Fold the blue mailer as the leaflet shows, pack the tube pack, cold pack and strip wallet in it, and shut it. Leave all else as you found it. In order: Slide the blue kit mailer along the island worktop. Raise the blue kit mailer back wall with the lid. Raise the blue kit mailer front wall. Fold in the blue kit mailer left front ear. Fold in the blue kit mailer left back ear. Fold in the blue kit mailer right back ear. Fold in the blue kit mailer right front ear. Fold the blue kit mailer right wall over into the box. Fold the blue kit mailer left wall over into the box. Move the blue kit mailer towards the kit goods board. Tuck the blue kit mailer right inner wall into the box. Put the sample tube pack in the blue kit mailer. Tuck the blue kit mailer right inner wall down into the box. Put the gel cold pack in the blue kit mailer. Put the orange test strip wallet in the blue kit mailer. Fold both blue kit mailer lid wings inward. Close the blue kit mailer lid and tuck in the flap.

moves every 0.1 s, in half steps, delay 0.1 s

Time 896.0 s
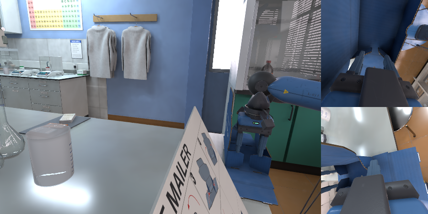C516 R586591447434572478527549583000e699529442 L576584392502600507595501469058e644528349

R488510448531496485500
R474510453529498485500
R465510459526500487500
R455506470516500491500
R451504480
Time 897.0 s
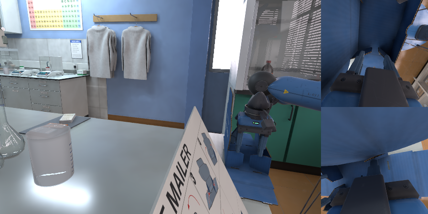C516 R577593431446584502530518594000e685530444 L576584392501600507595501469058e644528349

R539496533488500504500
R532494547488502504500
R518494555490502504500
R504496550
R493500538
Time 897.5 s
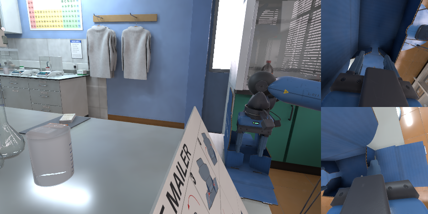C516 R587590441443582495530527592000e698529444 L576584392501600507595501469058e644528349

R491500520
hold
hold
R494504500
R496504502500500498500
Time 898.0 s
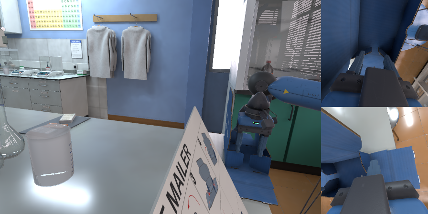C516 R587590446442582495530527592000e698529444 L576584392501600507595501469058e644528349

R508504510498498492500
R523504521497496484500
R539504535495494474500
R555504542493492468500
R573500533493492470500
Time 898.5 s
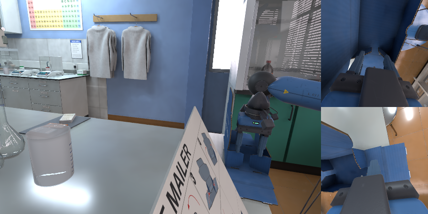C516 R595590452455588490530526592000e698529442 L576584392501600507595501469058e644528349

R587502517493494476500
R592502495494496486500
R587502473
R554502448498500498500
R514504433
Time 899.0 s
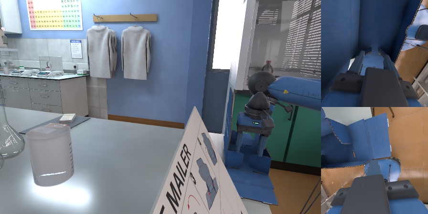C516 R619589451467593483530527591000e714526437 L576584392501600507595501469058e644528349

R474508453
R447508482
R434506500500498496500
R434506504500498492500
R436504496500496486500
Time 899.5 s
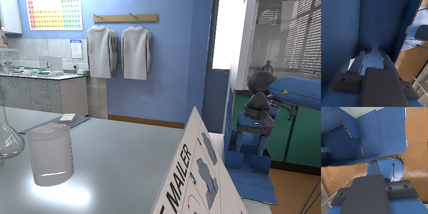C516 R609590443469593483530527592000e703528442 L576584392501600507595501469058e644528349

R439504482501496480500
R445508468501496476500
R455510458501494476500
R470510449501494476500
R486510442501496478500
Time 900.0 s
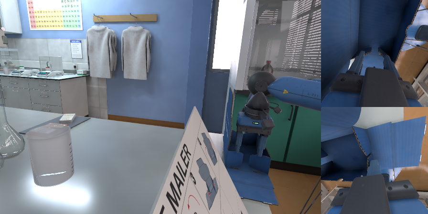C516 R597592437486597482530521593000e684529444 L576584392501600507595501470058e644528349

R504508444500498486500
R516504451500500492500
R517504467
R508502486
R498502500
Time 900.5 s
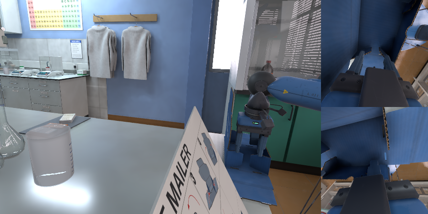C516 R599593424498599483531517594000e678529443 L576584392502600507595501469059e644528349

R488500514
R479498535498500502500
R474494551498500506500
R486494561500500506500
R504492560500500506500
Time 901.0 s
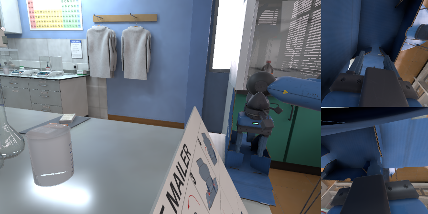C516 R596591432495598482530519593000e678529444 L576584392502600507595500469058e644528349

R514494548
R517498533502502502500
R509500518
hold
hold
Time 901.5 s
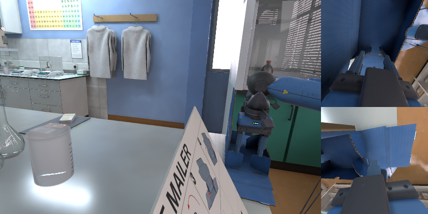C516 R601590442492598482531519593000e684529445 L576584392502600507595500469058e644528349

hold
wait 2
R490504500
R488506500
hold
hold
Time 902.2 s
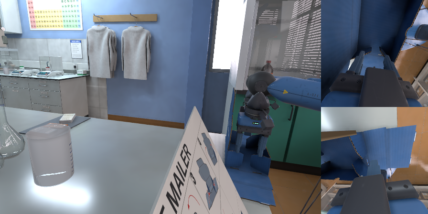C516 R600590442492598483531519593000e683529445 L576584392502600507595500469058e644528349

hold
R504504506502502508540
R516508513505504520540
R533512523509508534540
R543514531516514547540
R547514534516516553540
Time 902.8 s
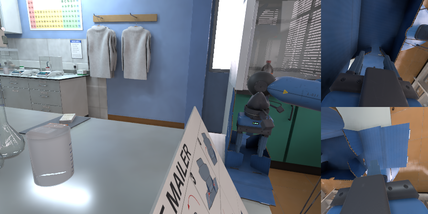C516 R605592446472595489531520593007e704528442 L576584392502600507595500469058e644528349

R549514536516514553540
R549524536518514553500
R545538534516514549500
R531562525509508532500
R511580520504504514500
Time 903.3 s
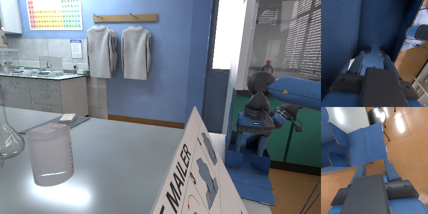C516 R619597454434575507534521592055e728520437 L576584392502600507595500469058e644528349

R485568519
R467544517
R462520513
R466506511
R478502507
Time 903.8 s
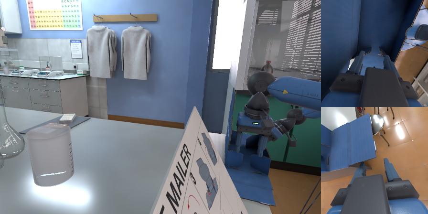C516 R616611459429570510534522592055e720524436 L576584392502600507595500469058e644528349

hold
hold
hold
hold
R496488500496500500500
R496474500488498500500
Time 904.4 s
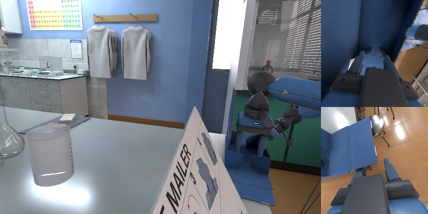C516 R614611459429570509534522592055e718525436 L576584392502600507595500469058e644528349

R496470498478498501500
R492466494468498505500
R488460486464496505500
R485456478464496503500
R483456475466494501500
